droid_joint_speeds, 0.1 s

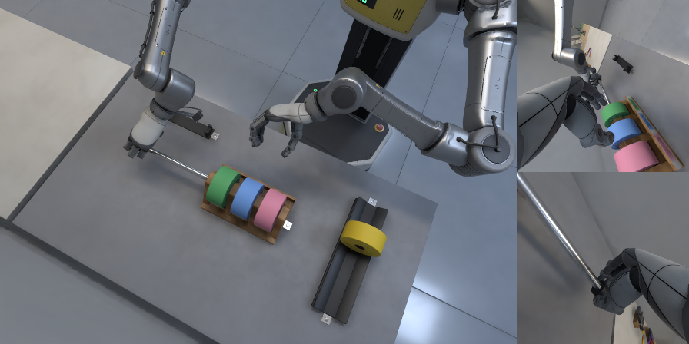R joints 71 52 -70 67 -138 55 -152, 825 -338 864, 16 -46 -87, 98 17 9, 27, tips 15 29 134, 25 72 135, 6 72 135, -12 66 131. L joints 64 41 -58 119 46 -64 -2, 652 -3 985, 55 7 -83, -15 99 -2, 56, tips 13 -15 134, 25 -87 136, 6 -87 135, -12 -88 131. Torso joints 666. Base. Camera 985 186 1734, -31 -22 -92, -59 81 1

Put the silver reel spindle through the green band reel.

[0.08, -0.18, -0.05, 0.14, -0.13, 0.25, 0.26, 0.89, 0.000, 0.000, 0.000, 0.000, 0.000, 0.000, 0.000, 0.000, 0.000, 0.000, 0.000, 0.000, 0.00, 0.00, 0.00, 0.00, 0.00, 0.00, 0.00, 0.46, 0.000, 0.000, 0.000, 0.000, 0.000, 0.000, 0.000, 0.000, 0.000, 0.000, 0.000, 0.000, 0.000, 0.000, 0.000, 0.00]
